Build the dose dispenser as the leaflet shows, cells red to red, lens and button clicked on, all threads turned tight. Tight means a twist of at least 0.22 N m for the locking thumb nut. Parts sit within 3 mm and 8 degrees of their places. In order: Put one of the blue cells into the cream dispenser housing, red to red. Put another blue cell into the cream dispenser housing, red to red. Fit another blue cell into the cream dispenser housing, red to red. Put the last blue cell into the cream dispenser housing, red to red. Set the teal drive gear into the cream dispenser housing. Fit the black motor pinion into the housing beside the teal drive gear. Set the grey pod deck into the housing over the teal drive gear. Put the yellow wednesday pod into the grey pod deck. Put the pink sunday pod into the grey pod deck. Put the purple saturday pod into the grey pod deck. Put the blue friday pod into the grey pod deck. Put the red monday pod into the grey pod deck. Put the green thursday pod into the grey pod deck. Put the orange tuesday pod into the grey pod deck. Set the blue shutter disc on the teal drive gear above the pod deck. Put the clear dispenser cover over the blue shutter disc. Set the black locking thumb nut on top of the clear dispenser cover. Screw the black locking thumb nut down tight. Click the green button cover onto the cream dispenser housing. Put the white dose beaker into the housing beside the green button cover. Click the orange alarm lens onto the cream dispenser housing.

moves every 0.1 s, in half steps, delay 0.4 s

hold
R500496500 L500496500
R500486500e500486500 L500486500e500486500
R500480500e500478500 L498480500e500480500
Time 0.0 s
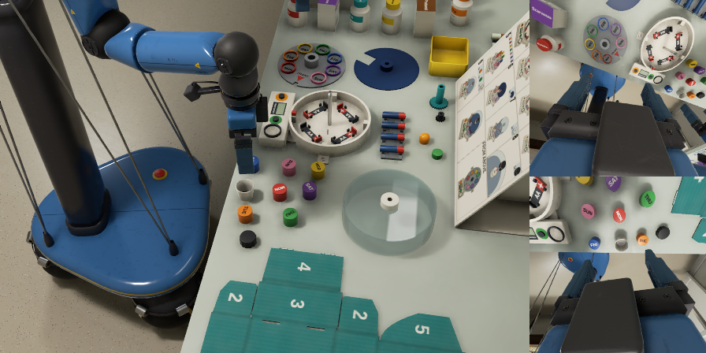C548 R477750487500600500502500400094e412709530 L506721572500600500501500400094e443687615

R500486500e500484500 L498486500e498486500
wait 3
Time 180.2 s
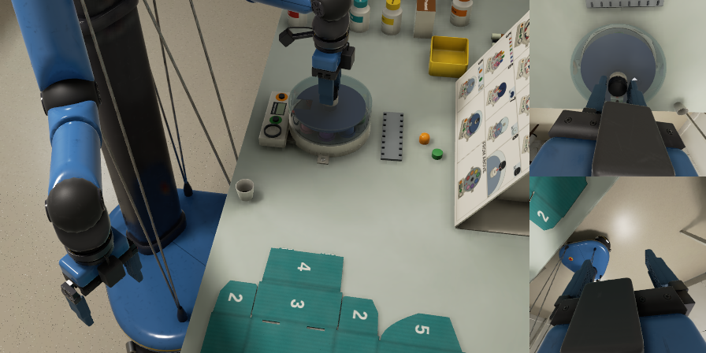C548 R424747406500600500434500425094e405706481 L519756531500600500485500401039e465709589

L500500500498396500500
L499500502500394500500
L500498500500394500500
L500498500500394500500
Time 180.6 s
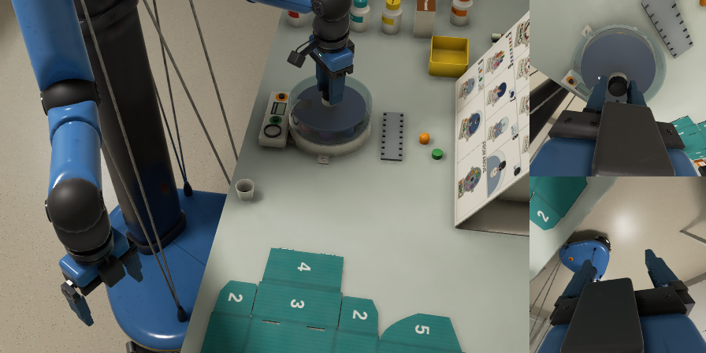C548 R424747406500600500434500425094e405706481 L519756531500600500562500422039e465709589

L500500500500418500500
L500500500500462500500
hold
hold
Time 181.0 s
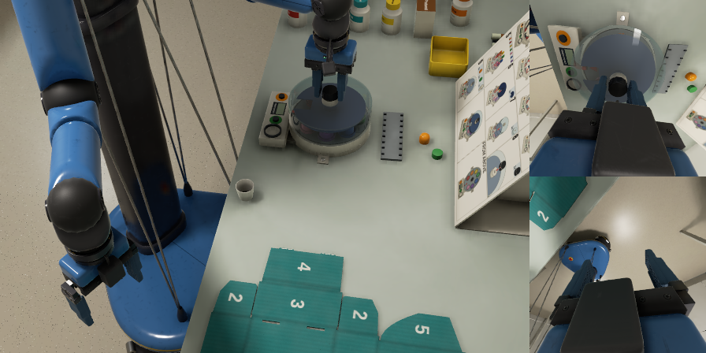C548 R424747406500600500434500425094e405706481 L519756531500600500600500492039e465709589

L500500500500500500485
hold
hold
hold
hold
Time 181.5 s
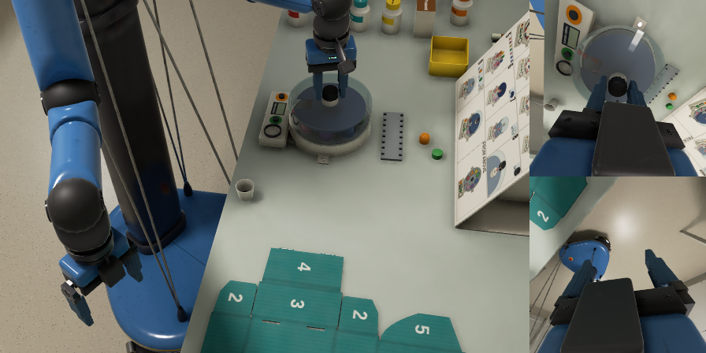C548 R424747406500600500434500425094e405706481 L519756531500600500600500509039e465709589

hold
L498500500500524500500
L498500500500564500490
L498500500500590500500
L498500500500598500500
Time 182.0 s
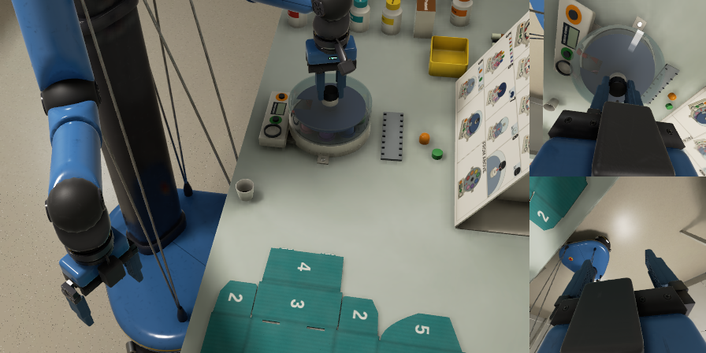C548 R424747406500600500434500425094e405706481 L519756531500600500600500509030e465709589

L498500500500600500500
L498500500500600500500
L498500500500598500500
L498500500500598500500
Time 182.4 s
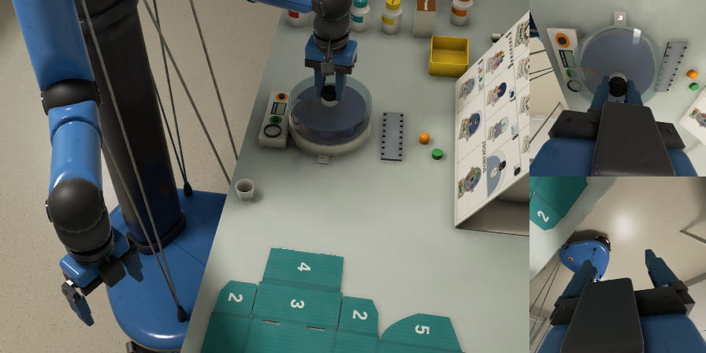C548 R424747406500600500434500425094e405706481 L519756531500600500587500450030e465709589

L498500500500600500500
L498500500500600500500
L498500500500598500500
L498500500498598500500
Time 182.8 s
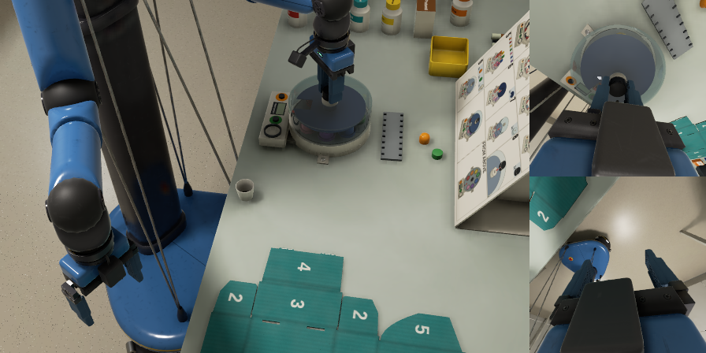C548 R424747406500600500434500425094e405706481 L519756531500600500529500404030e465709589

L499500502498600500500
L499500502500600500500
L499500502500596500500
L499500502500590500500
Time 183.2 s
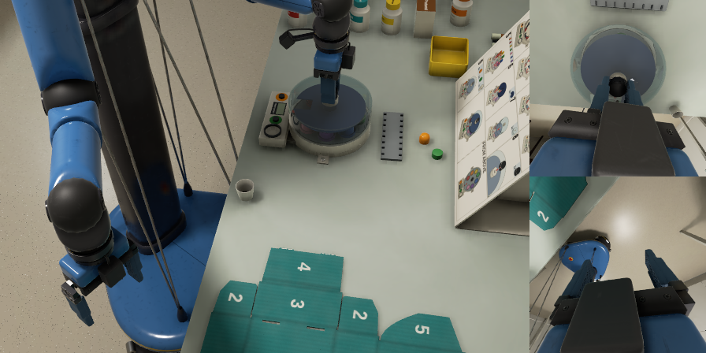C548 R424747406500600500434500425094e404706481 L519756531500600500454500411030e465709589

L499500502500586500500
L500500500500582500500
L498500500500580500500
L498500499500576500500
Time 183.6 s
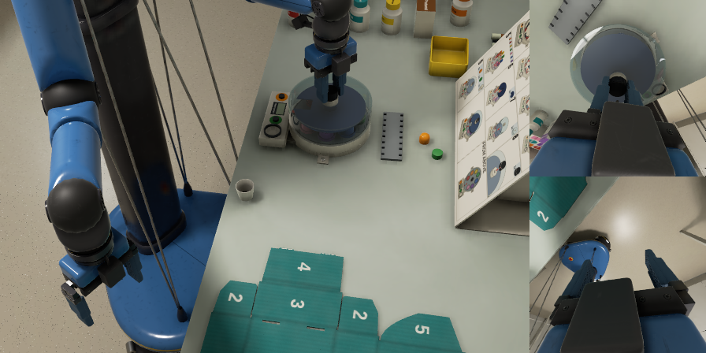C548 R424747406500600500434500425094e405706481 L519756532500600500407500464030e465709589

L498500499500570500500
L498500499500564500500
L498500500500546500500
L498500500500522500500
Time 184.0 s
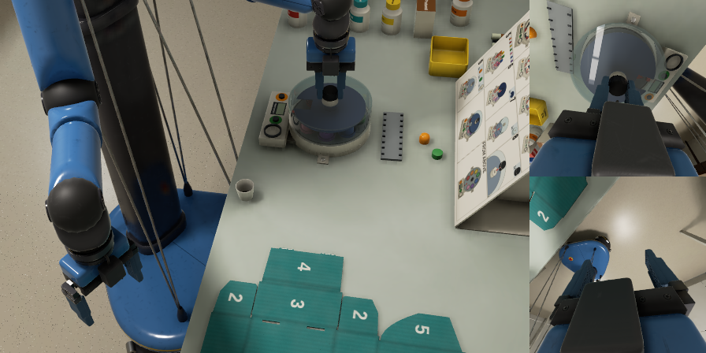C548 R424747406500600500434500424094e405706481 L519756532500600500402500520032e465709589

hold
hold
L498500500500524500500
L498500500502546500500
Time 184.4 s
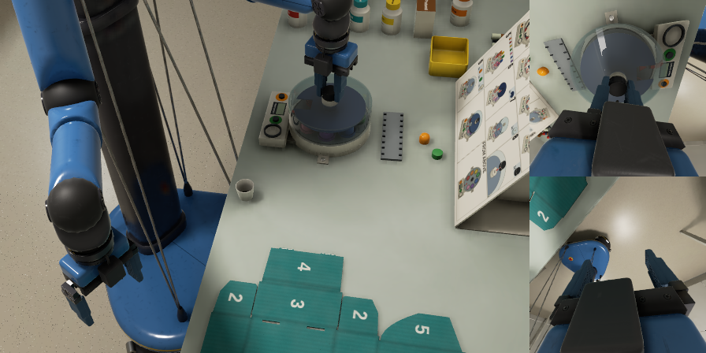C548 R424747406500600500434500425094e405706481 L519756532500600500414500551030e465709589

L498500500502548500500
L498500500500544500500
L499498502500530500500
hold
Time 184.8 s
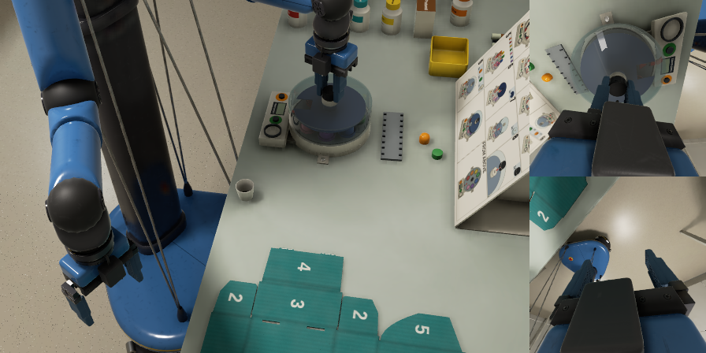C548 R424747406500600500434500425094e405706481 L519756531500600500423500564030e465709589

hold
hold
L499498502500502500512
hold
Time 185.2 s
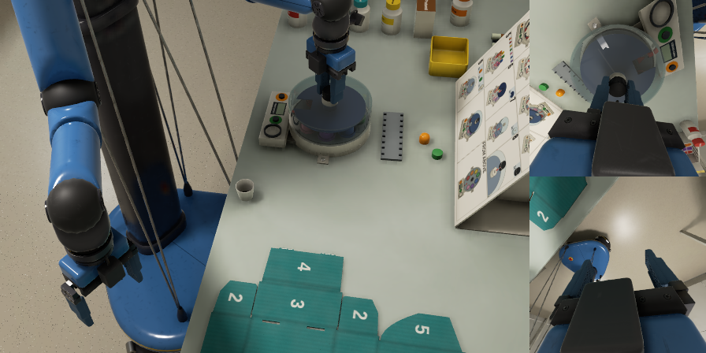C548 R424747406500600500434500425094e404706481 L519756531500600500437500578030e465709589

hold
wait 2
L500500500
hold
hold
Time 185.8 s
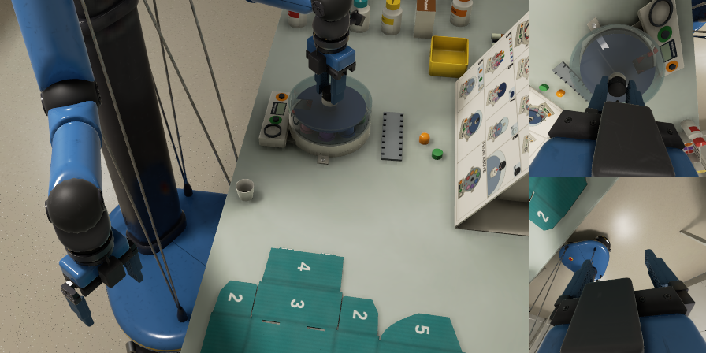C548 R424747406500600500434500425094e405706481 L519756532500600500438500578042e465709589

hold
hold
L502474500500498500500
L509450496500492500497
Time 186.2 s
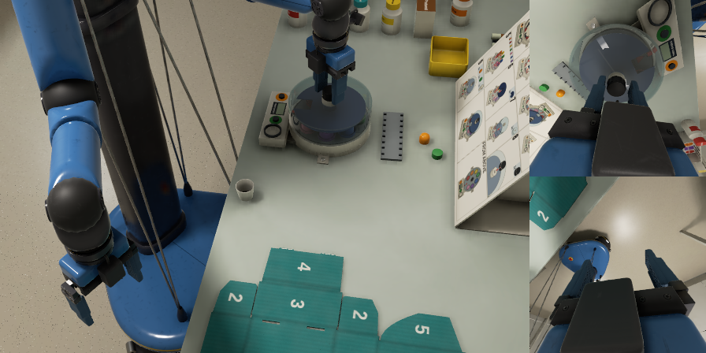C548 R424747406500600500434500425094e404706481 L519756532500600500438500578042e465709589

L537452483500472500500
L565464470500450500500
L582480464500440500500
L589492461500438500500
L589498461500436500500
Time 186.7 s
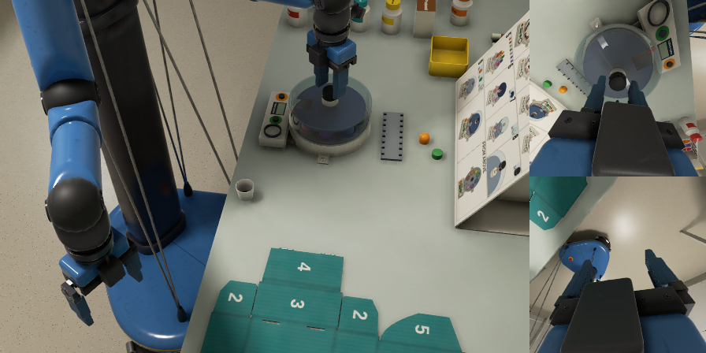C548 R424747406500600500434500425094e405706481 L521749531500600500434500575042e468709585

L587498461500436500500
L587498461500438500500
L587500461500438498500
L587506461500438498500
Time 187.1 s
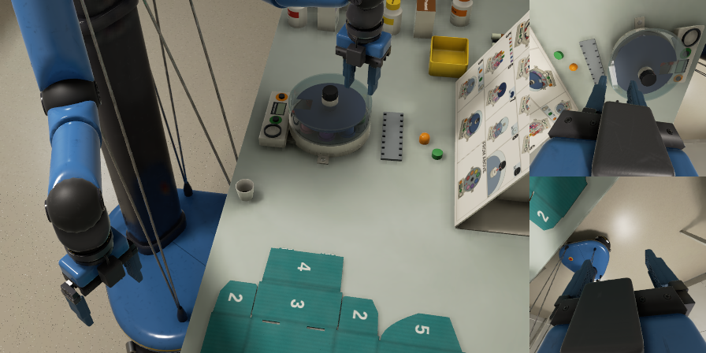C548 R424747406500600500434500425094e405706481 L539745523500600500407500537039e483707572

L584516464500438500500
L569542469500438500500
L548568478500438498500
L526576490500444498500
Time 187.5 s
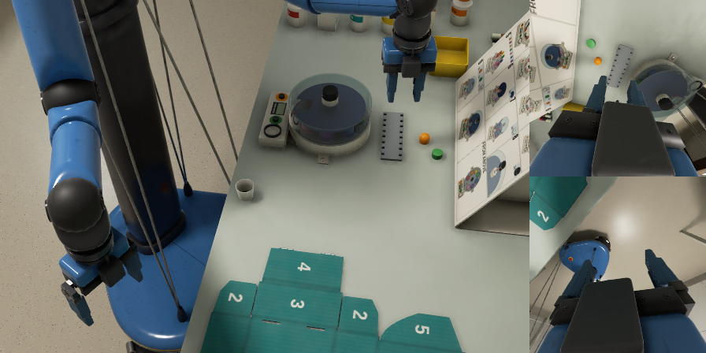C548 R424747406500600500434500425094e404706481 L559746514500600500401500489039e499701561

L507572496500452498500
L500562500500462498500
L498548500500474498500
L498524500500486498500
